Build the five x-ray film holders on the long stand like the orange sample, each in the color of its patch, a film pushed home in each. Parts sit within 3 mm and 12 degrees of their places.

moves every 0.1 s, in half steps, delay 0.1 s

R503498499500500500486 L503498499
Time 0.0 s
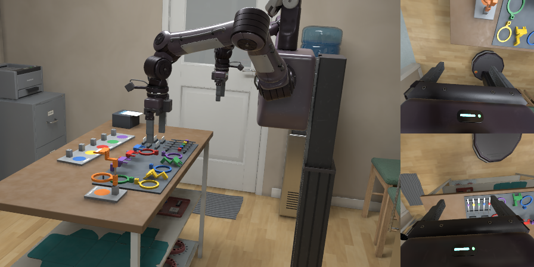C517 R530603747500600500478500402110e602517764 L471601574500600500522500598110e534513538

R514500509502504501500e513494494
R534504525501510503461e538486482
R555504543502518505500e564472463
R573504557504526506460e582474452
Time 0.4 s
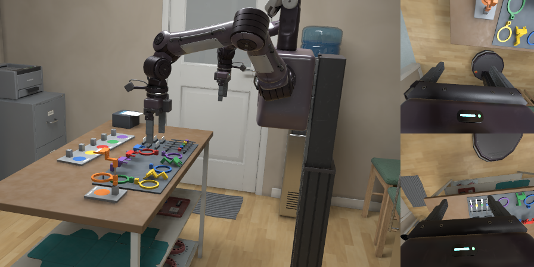C517 R535604751499600501473500404089e606516762 L470601574500600500522500598110e534513538

R585506566506530508463e587490450
R587508566506530508461e584504453
R578508561504528506500e569512460
R567508551503524503485e555524475
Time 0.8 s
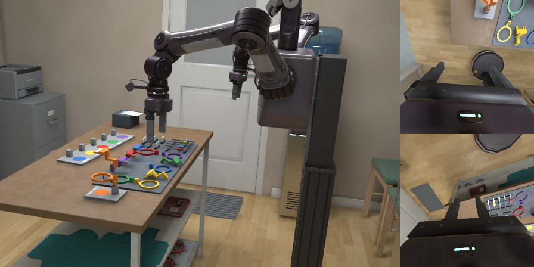C517 R553605766493600505452501412032e626513751 L471601574500600500522500598110e534513538

R547506535504516501500e539524486 L500500500
R527502520502510501500e518512491
R514500509
hold
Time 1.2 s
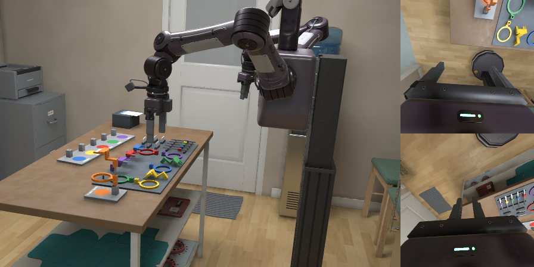C517 R561606773492599507442501418024e635517746 L471601574500600500522500598110e534513538

hold
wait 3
R503498499
R503498497
hold
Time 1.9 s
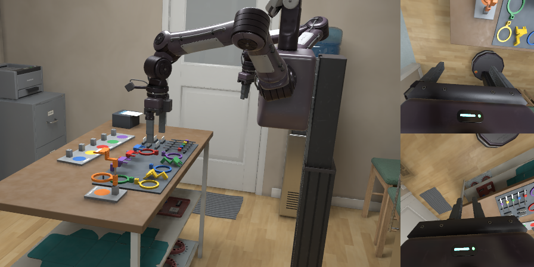C517 R562606773493599507442502418024e636517746 L471601574500600500522500598110e534513538

hold
hold
B500500503
B501502512
B501504523
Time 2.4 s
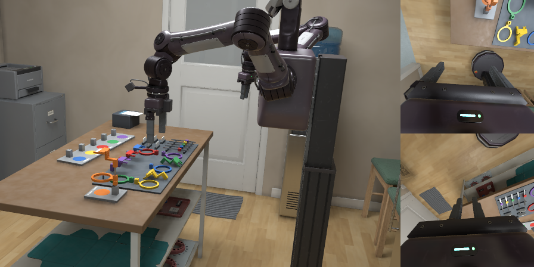C517 R561606772492599507443502418024e635517746 L471601573500600500521500598110e534513538

B501505534
R501498496502500501500 B502506545
B503508554
B503510561
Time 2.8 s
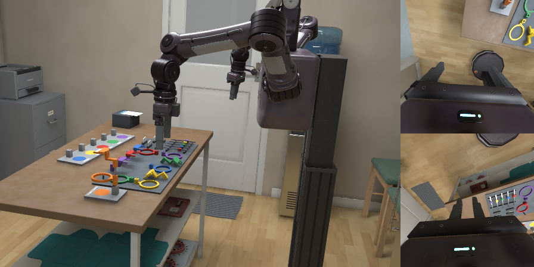C517 R544606765491599507453502412024e624517747 L479601557500600500509500600110e544513531

B503510567
B503511572
B503511574
B503511575
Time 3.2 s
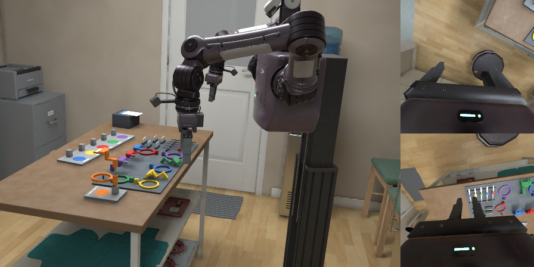C517 R517606747490599505473502404024e600517747 L497601530500600500488500599110e566513518

B503511575
B503511573
B502511569
B502510563
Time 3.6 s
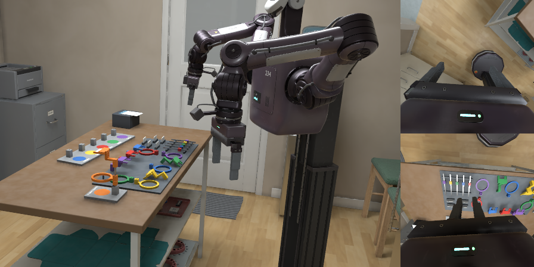C517 R493606722489599502496502400024e573517740 L524601506500600500466500594110e593513510

B502508556
B502507548
B502505538
B502504527
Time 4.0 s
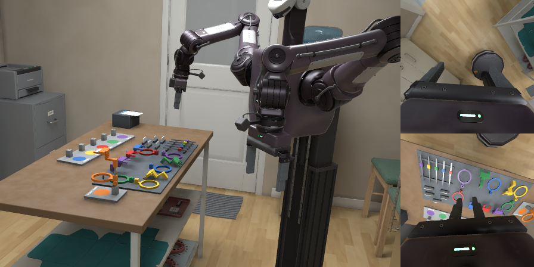C517 R480606701489599501512502401024e554517731 L546601492500600500450500587110e615513509

B501502515
hold
hold
hold
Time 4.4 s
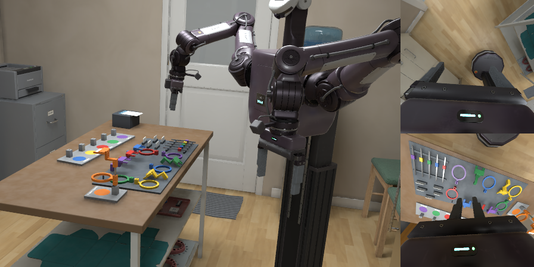C517 R477606695489599500516502401024e549517728 L551601490500600500447500585110e622513509

R502498501
hold
hold
hold
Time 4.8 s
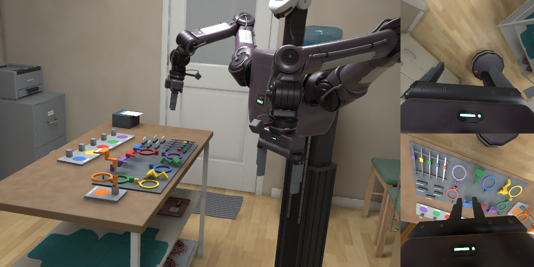C517 R477606696489599500516502401024e549517728 L551601490500600500447500585110e621513509

hold
R502504530499508502500e513520511
R504512561499518504500e529528514
R506526580498522506500
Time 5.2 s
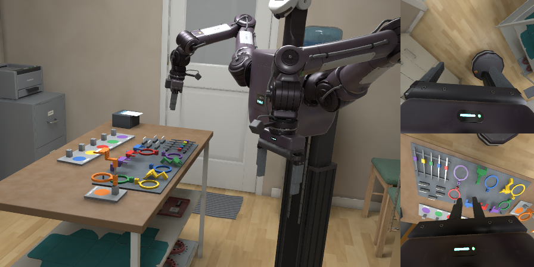C517 R477607700488599500512502401024e550519729 L551601490500600500447500585110e621513509

R503544590499526508500e530500498
R503562584499524508500e515502499
R504576573500522506500
R503586565501518504500
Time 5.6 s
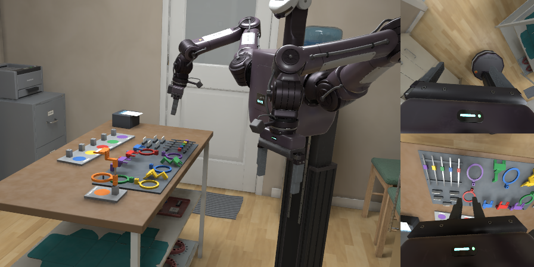C517 R477618718483599502493501400024e557521730 L551601490500600500447500585110e621513509

R504590556501516504500
R503586546499514502500
R505580535498510495500
R507572522497506484500
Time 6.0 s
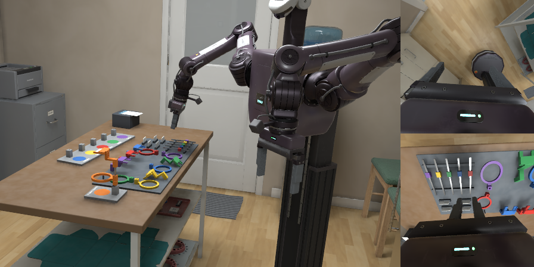C517 R478638730483598503481500402024e553527733 L551601490500600500447500585110e621513509

R509562510495504477500
R508544503495502477500
R507526498497500484500
R505510498498500493500
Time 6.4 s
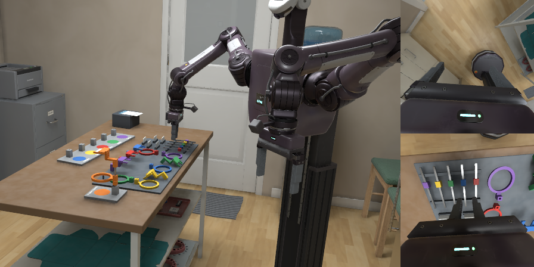C517 R479651732498600500479500402024e539533735 L551601490500600500447500585110e621513509

hold
hold
hold
hold
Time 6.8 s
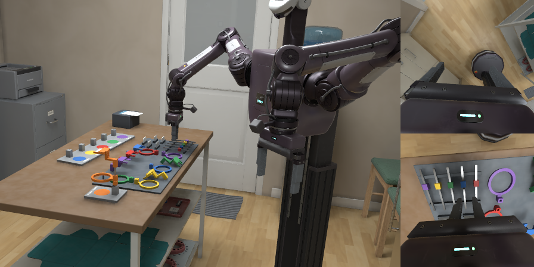C517 R479651732500600499479499402024e537534735 L551601490500600500447500585110e621513509

hold
hold
R500498500
hold
hold
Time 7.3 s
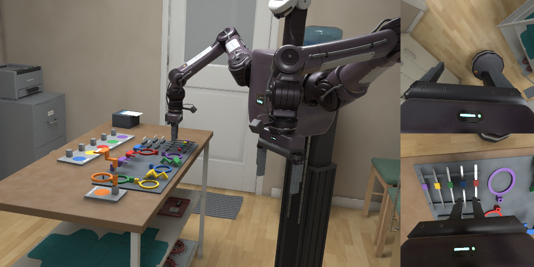C517 R479651732500600499479499402024e537534735 L551601490500600500447500585110e621513509

hold
R508508501499500491500
R514516503498502480500
R515520505496502475500
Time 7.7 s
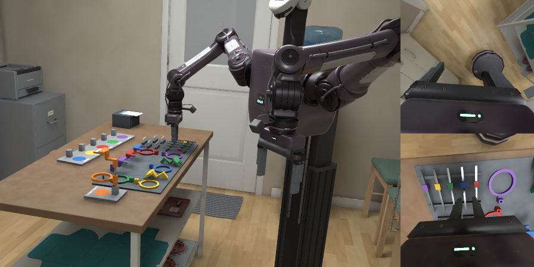C517 R480653732505600499479500402024e535534735 L551601490500600500447500585110e621513509

R515522505495502473500
R513524505497502478500
R510526501498500487500
R508524501
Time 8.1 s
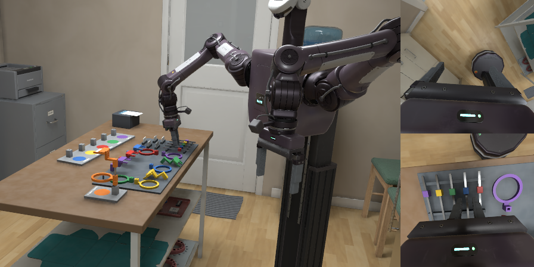C517 R482658733522597496477501403024e524540734 L551601490500600500447500585110e621513509

R506522502
R502514501
hold
hold
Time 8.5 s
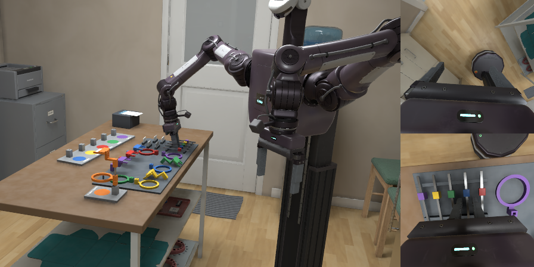C517 R483663734524597496478501402024e521543733 L551601490500600500447500585110e622513509

R503498499500500500476
hold
hold
R502498501
hold
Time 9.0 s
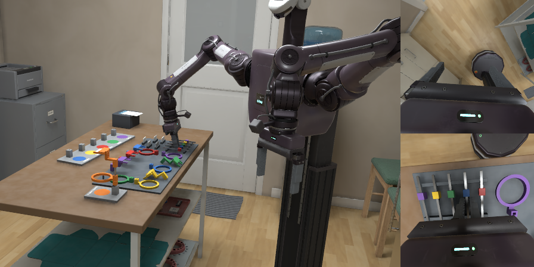C517 R483663734524597496478501403005e521543733 L551601490500600500447500585110e621513509

hold
hold
hold
R500474500502500507500
R494452498503500516500
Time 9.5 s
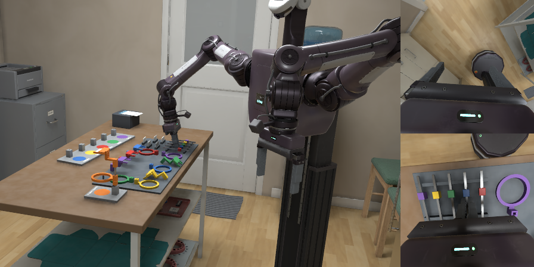C517 R483662734523597496478501402004e521543733 L551601490500600500447500585110e621513509

R474446491507502528500
R447448482510502537500
R416456468510502539500e530498506
R389464459510502537500e499516504
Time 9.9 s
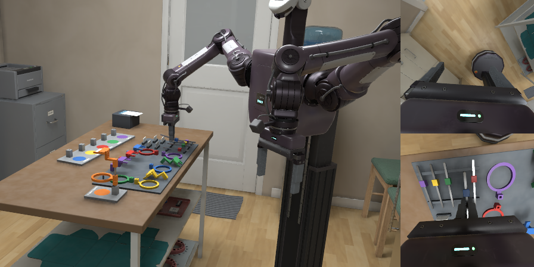C517 R474650731500600502476502403004e532536735 L551601490500600500447500585110e621513509

R380466456510502533500e477522500
R380466454510502533500e466528499
R382466455509504535500
R382468455511504536500
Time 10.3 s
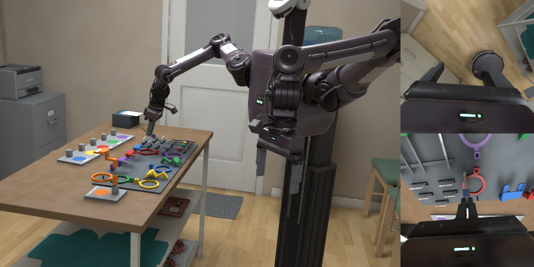C517 R446643721474596509474502403004e528540735 L551601490500600500447500585110e621513509

R382470455511502536500
R382472455509502535500
R383476453509504535500
R381478452511504536500
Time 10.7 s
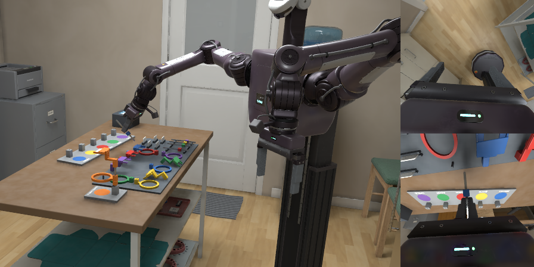C517 R420637711451585517471502404004e517548733 L551601490500600500447500585110e622513509

R380480454511502536500
R382482455511502536500
R383484453511502536500
R385486453511502536500
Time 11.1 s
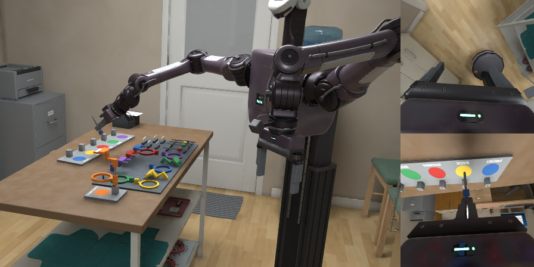C517 R392633700430568525468501405004e503558725 L551601490500600500447500585110e622513509

R396488457511502536500
R411494465511502536500e450544438
R435506475513502536500
R459514484515500537500
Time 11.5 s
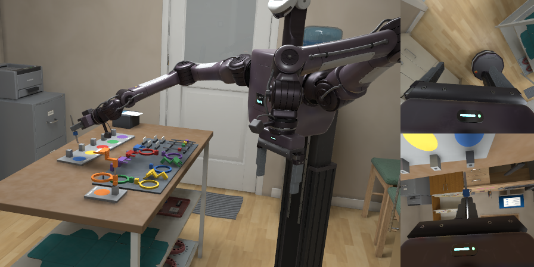C517 R370632691416545531465500406004e491569713 L551601490500600500447500585110e622513509

R485520495512500532500
R497516501507498522500
R504510501505498510500
hold
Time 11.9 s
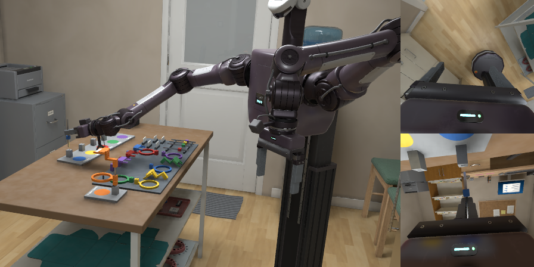C517 R366636690409525533466500406004e487576705 L551601490500600500447500585110e622513509

R504498501
hold
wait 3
R504496499
hold
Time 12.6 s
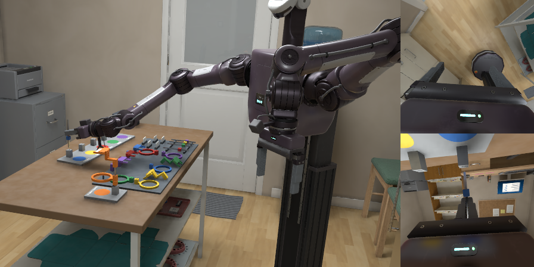C517 R366636690409525533466500406004e487577705 L551601490500600500447500585110e622513509

hold
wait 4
R504506501499500502500
R504516501
R504520501
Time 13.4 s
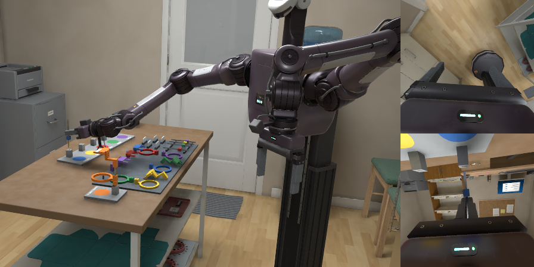C517 R366637690409524533466500406004e487577705 L551601490500600500447500585110e622513509

R503518499
R502518501
R503524499
R502526501
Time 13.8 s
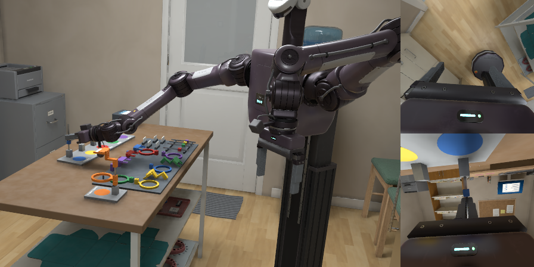C517 R366642690409524533466500406004e487580702 L551601490500600500447500585110e622513509

R502524501
R503512499
R504502501
hold
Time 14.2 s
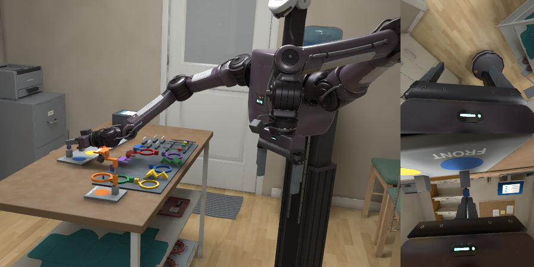C517 R366647690409524533466500406004e486583699 L551601490500600500447500585110e622513509

hold
R502500501500500500520
hold
hold
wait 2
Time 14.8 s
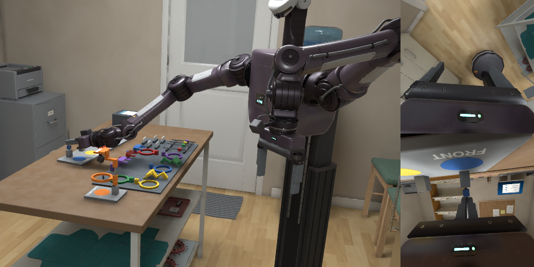C517 R366647690409524533466499406005e486583699 L551601490500600500447500585110e622513509

hold
hold
R504496499
hold
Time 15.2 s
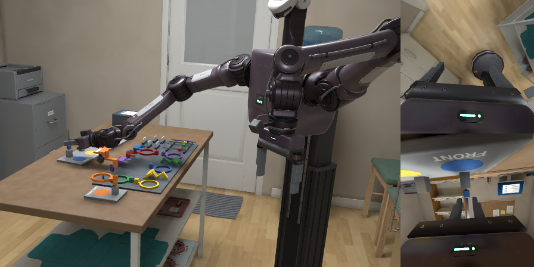C517 R366647690409524533466499406024e486583699 L551601490500600500447500585110e622513509

hold
hold
R502466501501500498500
R502438501499500496500
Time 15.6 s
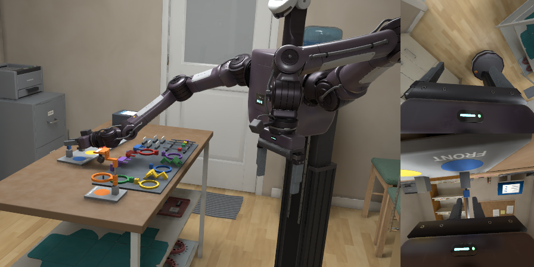C517 R366647690409524533466500406024e486583699 L551601490500600500447500585110e622513509

R504430501493500483500e504450537
R505436498488500468500
R507436498485500459500
R513442500484500456500
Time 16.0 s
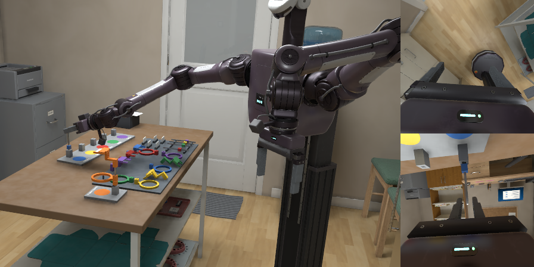C517 R366632690414541531466500406024e488573708 L551601490500600500447500585110e622513509

R543454517485498459500
R577470535487498464500
R597484551491498471500
R607496557495496479500
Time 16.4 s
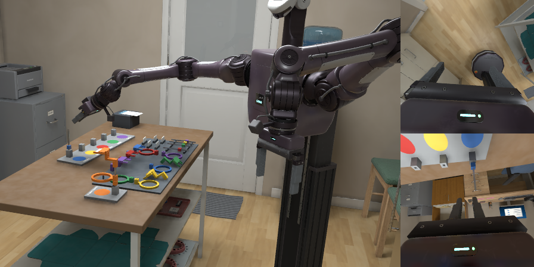C517 R378623695430567525467500406024e492565714 L551601490500600500447500585110e622513509

R611500558496496482500
R610500555494496481500
R608502555494498481500
R610506555496498482500e574456536
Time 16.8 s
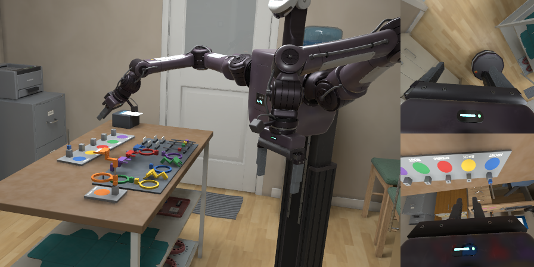C517 R401623708439577520470500405024e507554728 L551601490500600500447500585110e622513509

R612508556494496481500
R611510558494496481500
R611512558494496481500
R610514555494496481500
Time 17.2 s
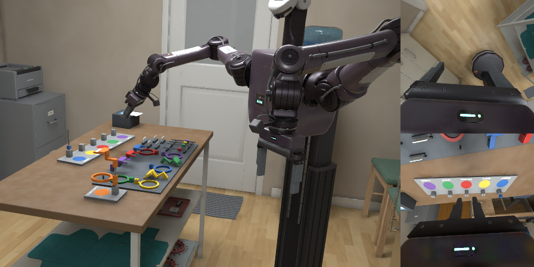C517 R425624720450585515472501404024e525543735 L551601490500600500447500585110e622513509

R608516555496496482500e572470506
R608520555496496482500
R608520555494496481500
R608520555494496481500
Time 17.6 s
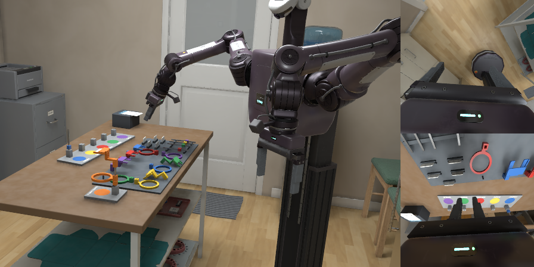C517 R449628732462592510475501403024e542535736 L551601490500600500447500585110e621513509

R606522554495496483500
R604524553495496483500
R595528548496498482500
R580538538495498479500
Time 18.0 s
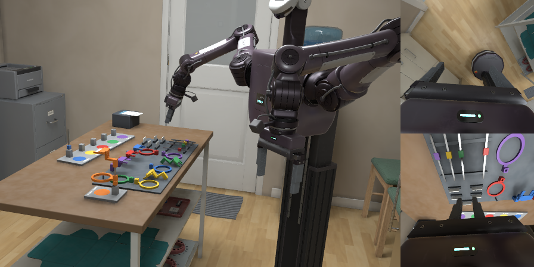C517 R473634745474597506478500402024e554529734 L551601490500600500447500585110e621513509

R553558523494498475500
R528572510493500470500
R512564502496500475500
R504546499498500482500
